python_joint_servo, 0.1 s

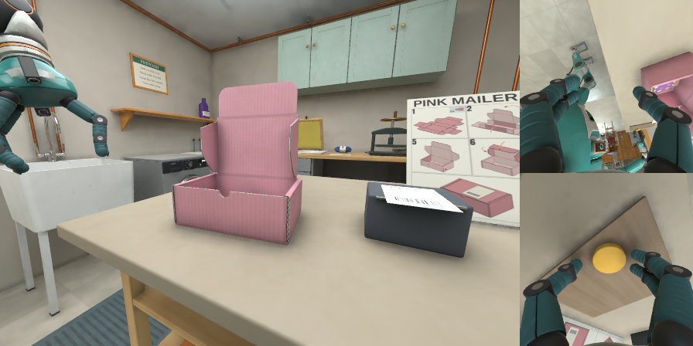R joints 65 107 -62 87 -63 69 31, 428 -549 33, 7 15 -99, -81 58 3, 69, tips 0 -44 145, 12 42 146, -12 43 146. L joints 71 129 -65 110 -38 75 -25, 321 444 139, 1 -42 -91, 94 -30 14, 77, tips 0 48 145, 12 -46 147, -12 -47 146. Torso joints 429. Base. Head 26 10. Camera 187 40 160, 89 43 -17, 43 -90 0
right.servo_j([1.131, 1.867, -1.088, 1.526, -1.104, 1.210, 0.544])
right.gripper.move(0.069)
right.move_thumb(0.000, -0.044, 0.145)
right.move_index(0.012, 0.042, 0.146)
right.move_middle(-0.012, 0.043, 0.146)
left.servo_j([1.236, 2.258, -1.131, 1.919, -0.668, 1.306, -0.443])
left.gripper.move(0.077)
left.move_thumb(0.000, 0.048, 0.145)
left.move_index(0.012, -0.046, 0.147)
left.move_middle(-0.012, -0.047, 0.146)
torso.move(0.429)
base.move(0.000, 0.000, 0.000)
head.move(0.446, 0.174)

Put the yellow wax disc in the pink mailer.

right.servo_j([1.118, 1.863, -1.095, 1.529, -1.107, 1.187, 0.543])
right.gripper.move(0.059)
right.move_thumb(0.000, -0.035, 0.145)
right.move_index(0.012, 0.033, 0.146)
right.move_middle(-0.012, 0.034, 0.146)
left.move_middle(-0.012, -0.046, 0.146)
